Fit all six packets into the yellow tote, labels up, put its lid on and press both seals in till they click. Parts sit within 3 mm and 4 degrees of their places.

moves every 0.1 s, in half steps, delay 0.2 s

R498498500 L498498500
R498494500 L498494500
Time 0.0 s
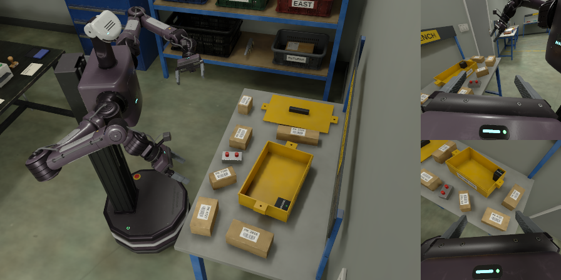C547 R460761456568573499521480404110e342730445 L459757585505519402403525500110e386733695

R498484502e502484500 L498484502e500486500
R498470502e500470500 L496470502e500470500
R496458500e502464498 L496458502e500464500
R496452500e504462496 L498454500e500462500
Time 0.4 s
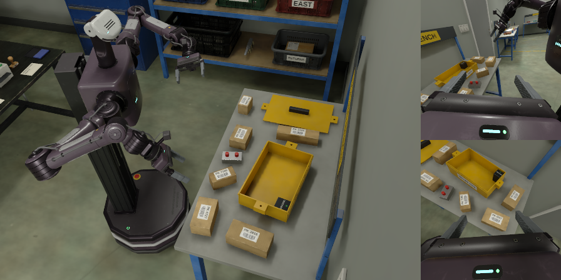C547 R460759456568573500521480404110e342729445 L459755585505519402403525500110e386732695

R498454500e504458498 L498454500e502460500
R500458500e502458498 L498460500e502462500
R498460502e502460500 L498460500e500462500
R498464502e500464500 L498464502e502464500
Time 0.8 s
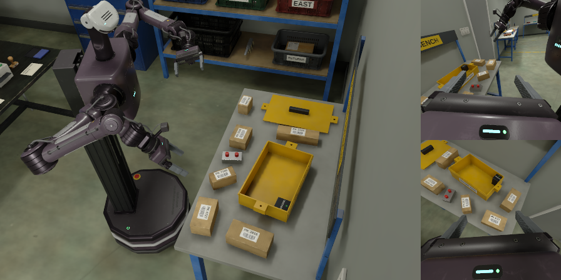C547 R460748455568573499521480404110e343721445 L459745585505519402403525500110e386723695

R498464500e500466500 L498464502e502466502
R498466500e502466498 L498464500e502470500
R498468502e500466500 L496466500e502468500
R498466502e500466500 L498466500e502466502
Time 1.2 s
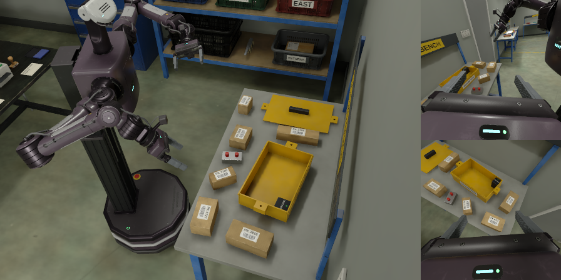C547 R460740456568573499521480404110e343712445 L459736585505519402403525500110e386715695

R496464500e500466500 L498466502e502466502
R496466500e500464500 L498468502e500468500
R498476500e498466502 L496474502e502470500
R498488500e498480500 Le502484500
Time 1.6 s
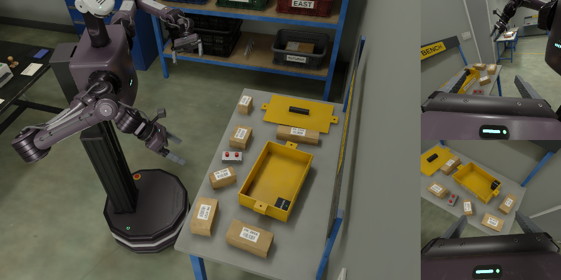C547 R460733456568573499521480404110e343705445 L459729585505519402403525500110e386707695

hold
hold
R498498502 L498498500
hold
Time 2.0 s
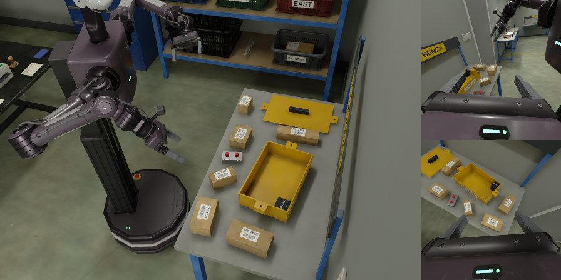C547 R460731455568573499521480404110e342700445 L459727585505519402403525500110e386703695

hold
B504495498
B511485494
B519474490
B526465486
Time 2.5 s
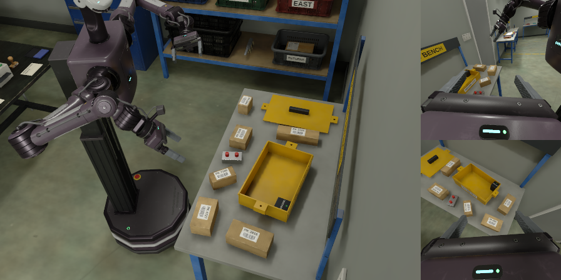C547 R460730455568573499520480404110e343700444 L459727584505518402403525500110e387703694

B531458483
B535453482
B537450481
B537450480
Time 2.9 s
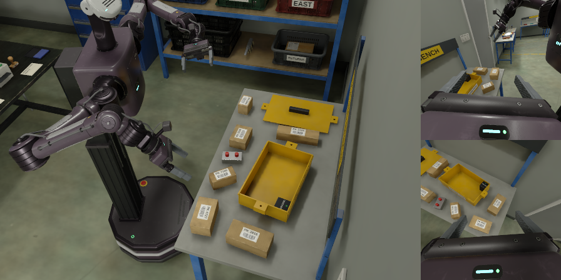C547 R467731433568573496516480403110e348700431 L473727563500519402403525504110e403704679

B535452480
B532457483
B528463485
B523470488
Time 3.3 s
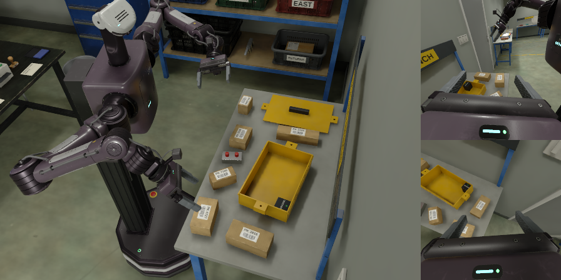C547 R476731405568573492510480403110e356700410 L489727534494519402404525510110e426703654

B516479492
B508490496
hold
hold
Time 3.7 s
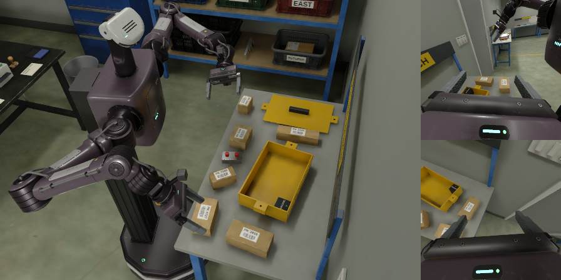C547 R480731390567573490507480402110e361700397 L497727518491519402404525513110e439702638

hold
hold
hold
hold
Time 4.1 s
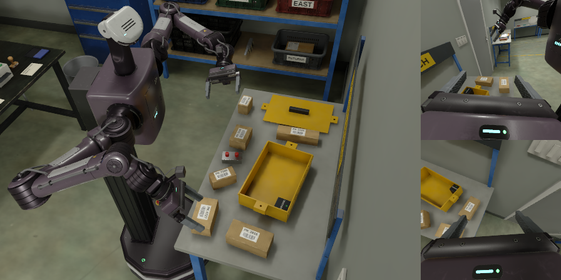C547 R478730392568573490507480402110e361700397 L496727520491519402404525513110e439702638

hold
hold
hold
hold
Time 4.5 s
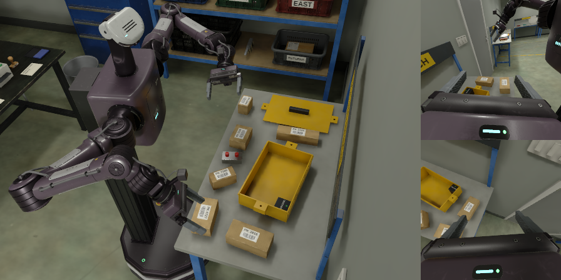C547 R479731390567573490507480402110e361700397 L497727518491519402404525513110e440703638

R500500502
R504502502502500500500
R508506506
R513510515504498500500
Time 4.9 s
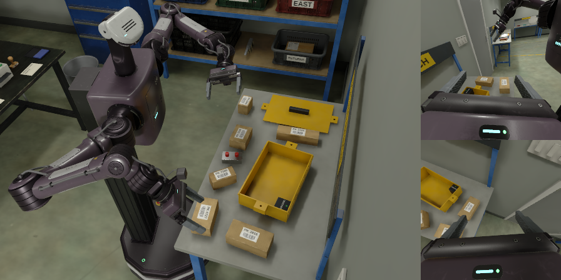C547 R479731391567573490507480402110e361700397 L496727519491519402404525513110e440703638

R519514521506498502500e529502478
R527520526508498502500e538510470
R532524532510498503500e546510468
R536528538512496505500e550504467
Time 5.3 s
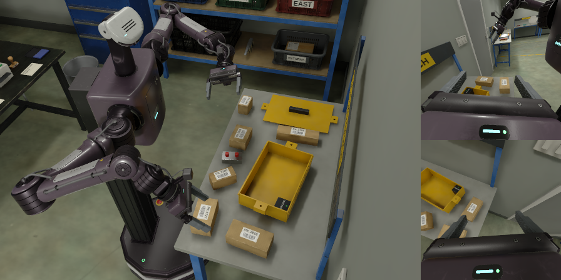C547 R483734394566574493508484402110e365700394 L496727519491519402404525513110e440703638

R537534546512496507500e558506463
R539538554512496507500e566506466
R541540562512496507500e570506466
R538546568511496511500e584508467
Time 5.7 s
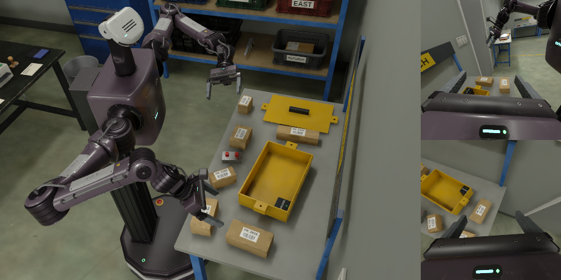C547 R491740401564577501511492401110e376702386 L497727519491519402404525513110e440703638

R536548574511496511500e590510471
R534552582511496511500
R529552588509494513500
R521554591507494514500
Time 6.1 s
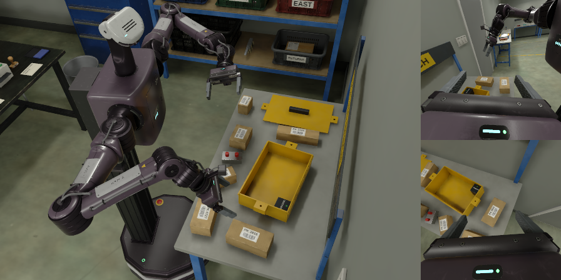C547 R501752418557581511514503401110e393704379 L497727519491519402404525513110e440703638

R517554595505494512500
R511556597503494512500e608510506
R503556594501494512500e605504514
R495554592499492512500e601504520
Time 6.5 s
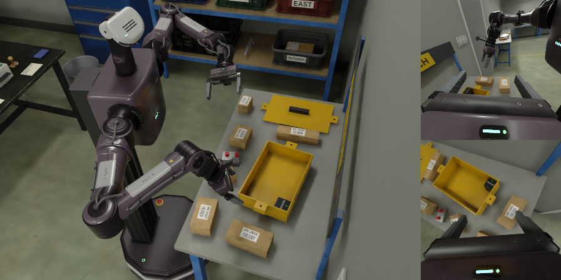C547 R506764439548586518518510402110e415706377 L497727519491519402404525513110e440703638

R489552590497492512500e602508532
R483550585495494510500e598510538
R479550581496494508500e590508543
R476546575496492506500e580504546
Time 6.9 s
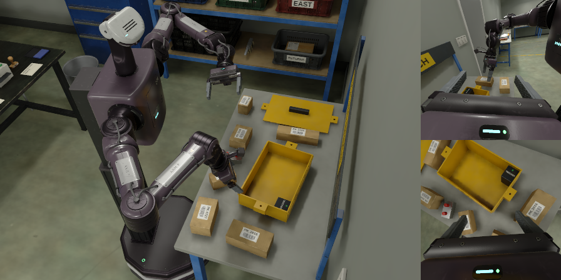C547 R506775456539590519522511403110e438707382 L497727519491519402404525513110e440703638

R472542567494492504500e573504548
R471538558494494504500e565510552
R473534553494494504500e559508551
R473532547494494502500e553502551
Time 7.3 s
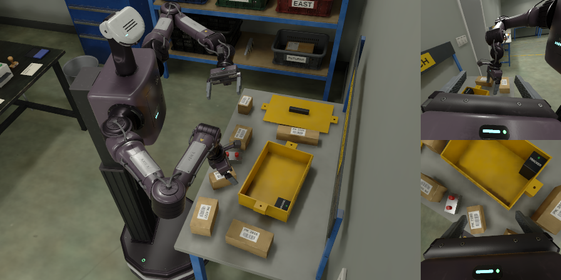C547 R501786473534593517527508404110e456708392 L497727519491519402404525513110e440703638

R474528541494494500500e545504547
R476524533494494500500e538504544
R478518527496494500500e528502536
R483514521498496498500e520500529
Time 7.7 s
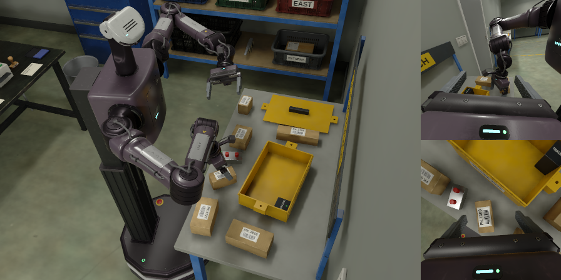C547 R495794485532594513531503405110e468710403 L497727519491519402404525513110e440703638

R485512515498498498500
R489508509498498500500
R492504506
hold
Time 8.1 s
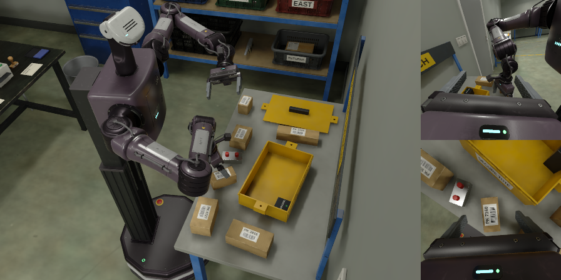C547 R492797489532594512534500406110e473710410 L497727519491519402404525513110e440703638

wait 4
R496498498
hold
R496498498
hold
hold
